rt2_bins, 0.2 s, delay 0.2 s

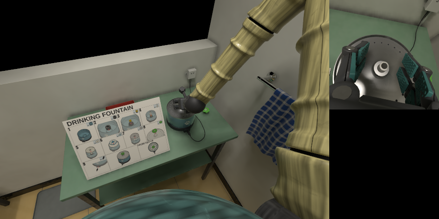R 699 -255 950, 73 -4 -69, -6 -100 0, 66. Base. Head -13 46. Camera 128 -19 1536, 67 -16 -72, -23 -97 0

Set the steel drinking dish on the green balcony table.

0 128 128 128 128 128 128 232 128 128 128 128 128
